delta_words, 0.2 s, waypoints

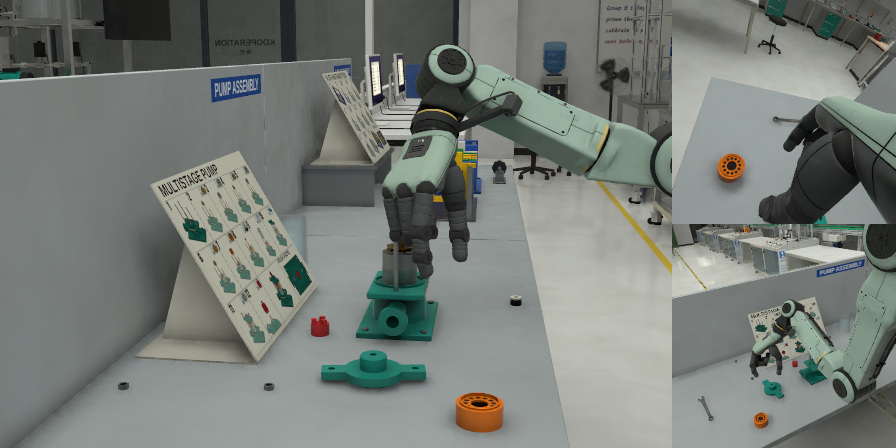R 133 258 1059, 17 98 -11, -59 1 -81, 46, tips 19 12 149, 19 101 150, 8 52 90, -13 48 80. Base. Camera 448, 0 20 98, 100 1 0

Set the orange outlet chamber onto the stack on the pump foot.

R right 5 down 28 near 43 ccw 5 tipleft 1 open 1t500500500i500500500m500500500r500500499 B500500500
